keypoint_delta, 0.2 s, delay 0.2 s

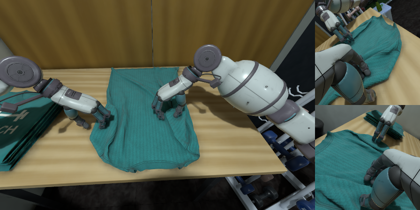R 48 399 357, 1 100 -10, -100 0 -6, 37, tips 22 29 153, 30 86 155, 6 87 154. L -250 401 306, 1 100 2, -100 1 -9, 38, tips 21 -28 153, 30 -87 155, 6 -87 154. Base. Head -3 44. Camera 431, 0 70 72, 100 0 0

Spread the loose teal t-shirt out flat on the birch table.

R500502500504500500495500500t500500500i500500500m500500500 L500502500504500500495500499t500500501i500500500m500500500
